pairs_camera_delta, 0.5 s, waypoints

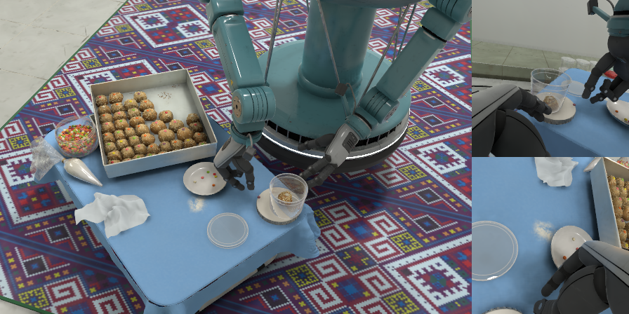R 20 63 1068, 41 74 53, -84 8 54, 1, tips 15 35 124, 16 58 125, 6 44 74. L 154 15 1120, -78 36 51, 12 -71 69, 95, tips 15 8 124, 21 -102 125, 4 -102 126. Camera 851, 2 -70 -72

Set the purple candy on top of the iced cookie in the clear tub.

R: position x=+13 y=+7 z=+0 grip=+1 thumb thumb_x=+0 thumb_y=+0 thumb_z=+0 index index_x=+0 index_y=+1 index_z=+0 middle middle_x=+1 middle_y=+0 middle_z=+0 | L: position x=+0 y=+0 z=+0 grip=-1 thumb thumb_x=+0 thumb_y=+0 thumb_z=+1 index index_x=+0 index_y=+0 index_z=+0 middle middle_x=+0 middle_y=+1 middle_z=+0
